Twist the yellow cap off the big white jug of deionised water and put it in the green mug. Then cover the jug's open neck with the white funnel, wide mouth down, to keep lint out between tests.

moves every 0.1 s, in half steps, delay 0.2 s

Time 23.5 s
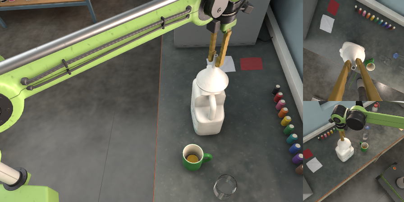C554 R541638382501600500554500416016e418561306

R498540501
R497530500
R497518500
R497508502
R498504501
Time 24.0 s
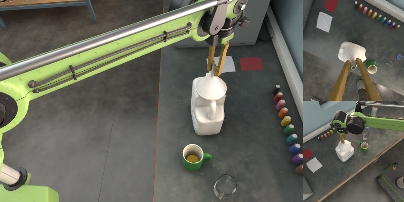C554 R541648382501600500554500416016e419562306

hold
R497498500
hold
hold
R497498500500500500518
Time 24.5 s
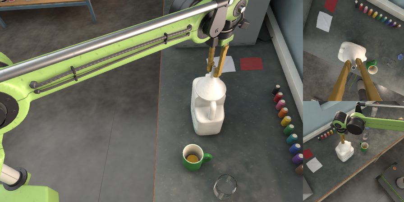C554 R541649382500600501554500416016e420562306

hold
hold
R498498501
hold
hold
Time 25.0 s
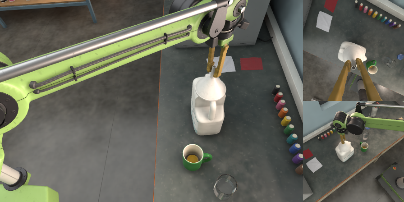C554 R541649382500600501554500416016e420562306

hold
hold
hold
hold
R497488500500500500540
R497474500500500500540
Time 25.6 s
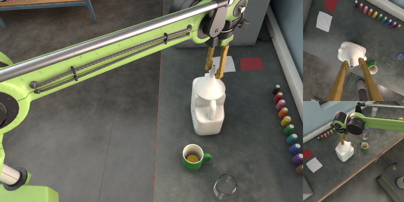C554 R541649382500600500554500416034e420562307

R496456501500500500540
R497438502500500500540
R498424501500500500540
R497412500500500500540
R497412500500500500540
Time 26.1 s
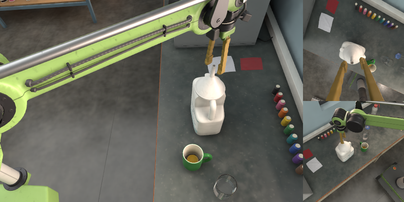C554 R541641382500600500554500416046e419561306

R496418501499500498533
R497432502
R496448501
R497468500
hold
